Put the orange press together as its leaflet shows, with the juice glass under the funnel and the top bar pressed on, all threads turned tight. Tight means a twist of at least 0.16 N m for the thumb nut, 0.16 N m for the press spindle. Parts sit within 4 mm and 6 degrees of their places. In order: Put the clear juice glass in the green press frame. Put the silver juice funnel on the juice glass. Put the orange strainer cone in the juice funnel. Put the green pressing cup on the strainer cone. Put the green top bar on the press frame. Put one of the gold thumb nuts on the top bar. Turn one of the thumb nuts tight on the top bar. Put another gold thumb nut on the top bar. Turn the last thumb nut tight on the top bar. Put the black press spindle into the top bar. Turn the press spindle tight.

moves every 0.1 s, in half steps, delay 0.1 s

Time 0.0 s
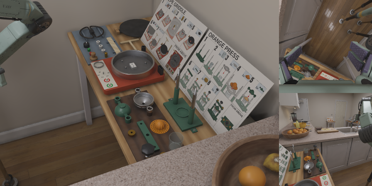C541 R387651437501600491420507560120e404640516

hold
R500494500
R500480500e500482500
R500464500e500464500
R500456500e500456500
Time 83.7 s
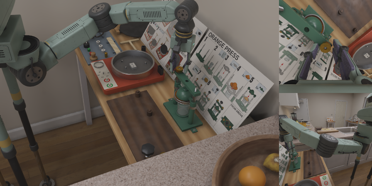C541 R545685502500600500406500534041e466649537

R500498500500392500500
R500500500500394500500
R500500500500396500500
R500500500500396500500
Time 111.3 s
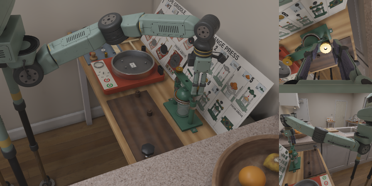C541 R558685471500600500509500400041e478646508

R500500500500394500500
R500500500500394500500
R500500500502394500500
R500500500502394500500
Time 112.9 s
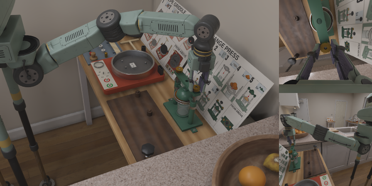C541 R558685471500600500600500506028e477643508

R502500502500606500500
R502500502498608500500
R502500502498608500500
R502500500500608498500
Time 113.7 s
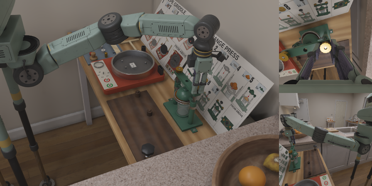C541 R557685471500600500503500400028e478646508

R502500500498606498500
R502500500498606498500
R502500500500606500500
R502500500500606500500
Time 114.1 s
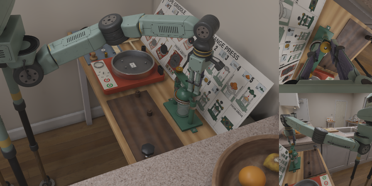C541 R558685471500600500431500427028e479647509

R502500500498608500500
R502500500498608500500
R502500500498608500500
R502500500500608500500
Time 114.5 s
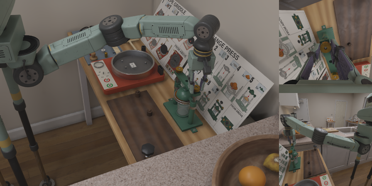C541 R558685471500600500400500500028e479648508

R500500500500606500500
R500500500500606500500
R500500500500608500500
R500500500498606500500
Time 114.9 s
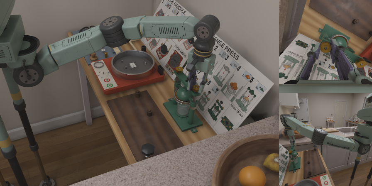C541 R558685471500600500429500571028e479649509

R500500500498610500500
R500500500500606500500
R500500500500596500500
R500500500500578500500
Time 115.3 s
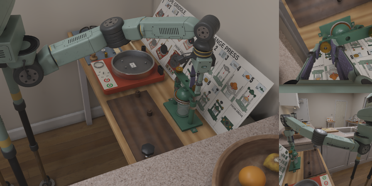C541 R558685471500600500501500600028e480650508

R500500500500548500500
hold
hold
hold
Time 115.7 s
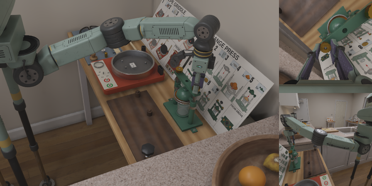C541 R558685471500600500530500595028e480650508

R500500502500466500513
R500500502500432500500
R502500500500410500500
R502500500500400500500
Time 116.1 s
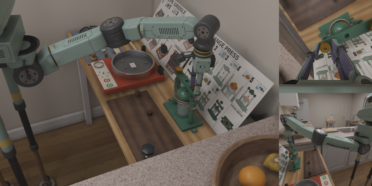C541 R558685471500600500497500600036e480650508

R500500500500396500500
R498500500500392500500
R500500500500392500500
R500500500500392500500
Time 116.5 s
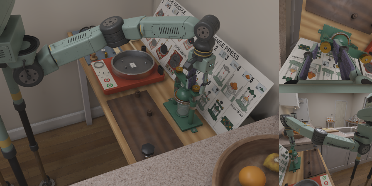C541 R558685471500600500428500569041e480649509

R500500500500392500500
R500500500502394500500
R500500500502394500500
R500500500500394500500
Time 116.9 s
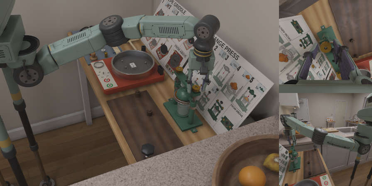C541 R558685471500600500400500496041e479648508

R500500500500392500500
R500500500500392500500
R500500500500392500500
R500500500500394500500
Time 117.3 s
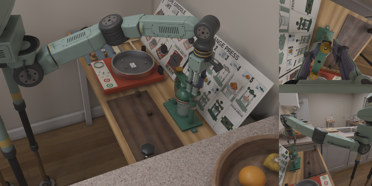C541 R558685471500600500434500425041e479647508

R500500500500394500500
R500500500500394500500
R500500500500392500500
R500500500500392500500
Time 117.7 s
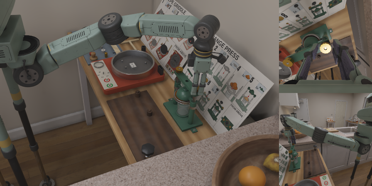C541 R558685471500600500507500400041e478646508

R500500500500394500500
R500498500500394500500
R500498500500392500500
R500500500500394502500
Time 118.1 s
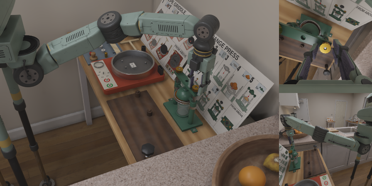C541 R558685471500600500577500436041e478645508

R500502500500394502500
R500500500502394500500
R500500500502392500500
R500500500500394500500
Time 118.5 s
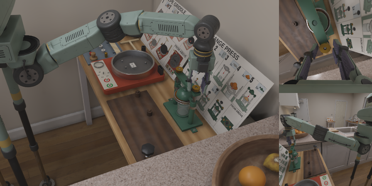C541 R558685471500600500600500510041e477643508

R500500500500404500500
R500500500500424500470
R500500500500484500500
R500500500500548500500
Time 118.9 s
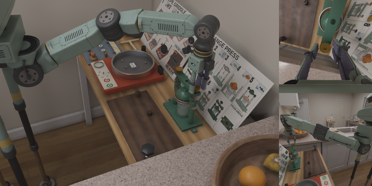C541 R558685471500600500576500565037e477642507

R500500500500588500500
R500500502500602500500
R502500502498608500500
R502500502498608500500
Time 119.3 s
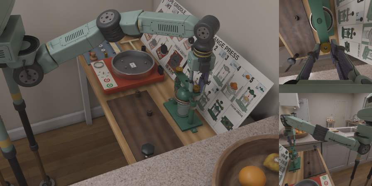C541 R557685471500600500600500506028e477643507

R502500502500608498500
R502500502500606498500
R502500502500606500500
R502500502500606500500
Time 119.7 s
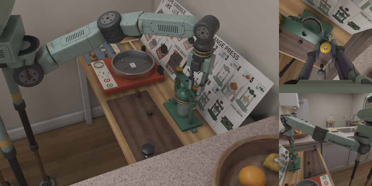C541 R557685471500600500574500433027e478644508

R504500502498608498500
R504500502498608500500
R504500500500608500500
R502500500500608498500
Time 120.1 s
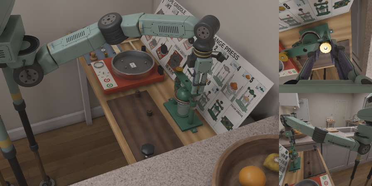C541 R557685471499600500503500400027e478646508

R502500500498606498500
R502500500498608498500
R502500500498608500500
R502500500500606500500
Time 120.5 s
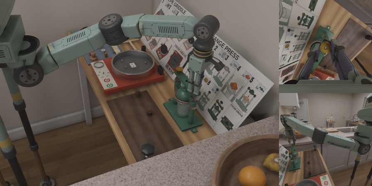C541 R557686471500600500430500428027e479647509

R502500498500608500500
R502500498498610500500
R502500498498606500500
R500500500498608500500
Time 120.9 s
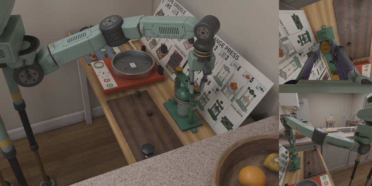C541 R558686471499600500400499500027e479649508

R500500500498606498500
R500500500500608500500
R500500500500608500500
R500500500498608500500
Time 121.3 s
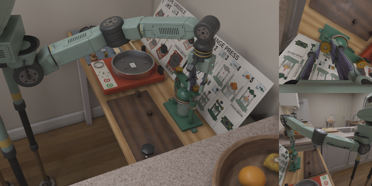C541 R558686471500600500430500571027e480649508

R500500500498608500500
R500500500500608500500
R500500500500596500500
R500500500498582500500
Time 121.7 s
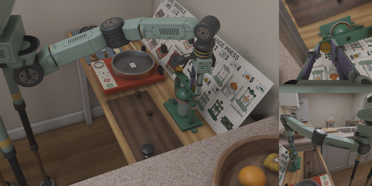C541 R558686471500600500501500600027e480650508

R500500502498548500500
R500500502500518500500
hold
hold
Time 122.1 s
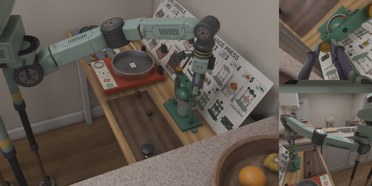C541 R558686471500600500531500595027e480651508

R500500502500466500513
R500500502500430500500
R500498502500406500500
R500498500500396500500
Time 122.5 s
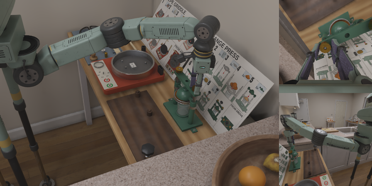C541 R558686471500600500498500600036e480650509

R500500498500396500500
R500500500500394500500
R500500500500392500500
R500500500500394500500
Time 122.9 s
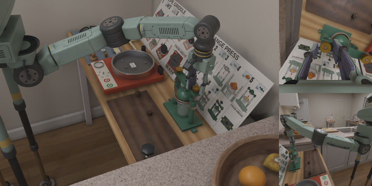C541 R558686471500600500428500569041e480650509

R500500500500392500500
R500500500500390500500
R500500500500394500500
R500500500500394500500
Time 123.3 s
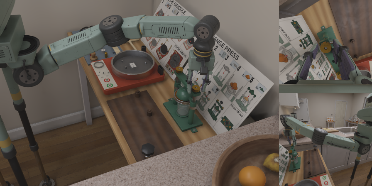C541 R558686471500600500400500496041e479649509

R500500500502392500500
R500500500502394500500
R500500500500392500500
R500500500500392500500
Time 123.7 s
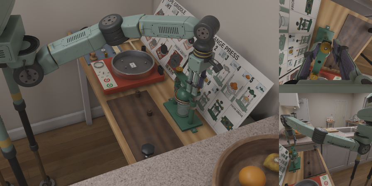C541 R558686471500600500434500425041e479647509

R500500500500394500500
R500500500500392500500
R500500500500392500500
R500500500500394500500
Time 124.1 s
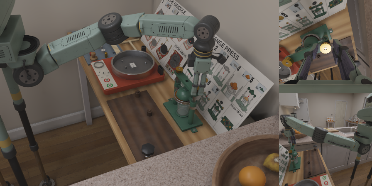C541 R558686471500600500508500400041e478646508

R500500500500394500500
R500500500500394500500
R500500500500394500500
R500500500500392500500
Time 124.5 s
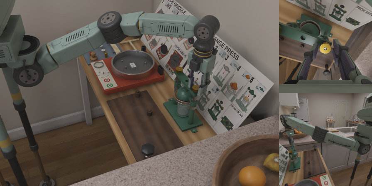C541 R558686471500600500577500436041e478645508

R500500500500394500500
R500500500500392500500
R500500500500392500500e500500500
R500500500500396500500
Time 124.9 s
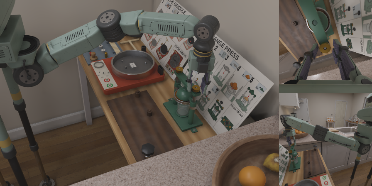C541 R558686471500600500599500511041e477643508

R500500500500404502500
R500498500500426502470
R500500500500486500500
R500500500500548500500
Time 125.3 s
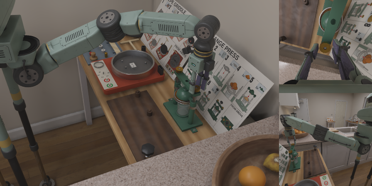C541 R558686471500600500576500565036e477643507

R500500500500586500500
R500500502500604500500
R500500502500608498500
R502500502498610498500
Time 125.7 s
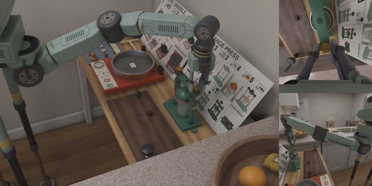C541 R558686471499600500600501507028e478644508

R502500502498610500500
R502500502500608500500
R502500502500606498500
R502500502500606498500
